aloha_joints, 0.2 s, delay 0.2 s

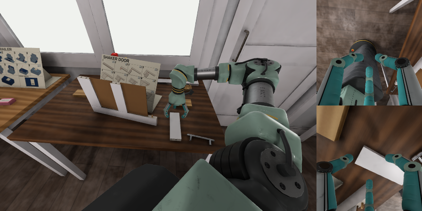R joints 108 77 -118 112 -119 94 50, 392 -442 53, 0 0 -100, -72 70 0, 82, tips 0 -49 147, 43 25 147, -42 25 147. L joints 128 51 -92 110 -109 136 3, 382 258 338, 0 1 -100, 99 -17 0, 32, tips 0 24 146, 21 -12 146, -20 -11 146. Torso joints 281. Base. Head -40 42. Camera 88 -55 543, 56 -48 -67, -65 -76 0
[2.229, 0.889, -1.600, 1.928, -1.899, 2.379, 0.053, 0.22, 0.000, 0.024, 0.146, 0.021, -0.012, 0.146, -0.020, -0.011, 0.146, 1.890, 1.349, -2.067, 1.956, -2.075, 1.645, 0.870, 0.58, 0.000, -0.049, 0.147, 0.043, 0.025, 0.147, -0.042, 0.025, 0.147, 0.281, 0.000, 0.000, 0.000, -0.705, 0.732]

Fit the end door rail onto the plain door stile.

[2.229, 0.889, -1.600, 1.929, -1.899, 2.380, 0.053, 0.22, 0.000, 0.024, 0.146, 0.020, -0.012, 0.146, -0.020, -0.011, 0.146, 1.789, 1.337, -2.074, 1.939, -2.082, 1.525, 0.927, 0.58, 0.000, -0.050, 0.146, 0.043, 0.025, 0.146, -0.042, 0.025, 0.147, 0.281, 0.000, 0.000, 0.000, -0.704, 0.732]
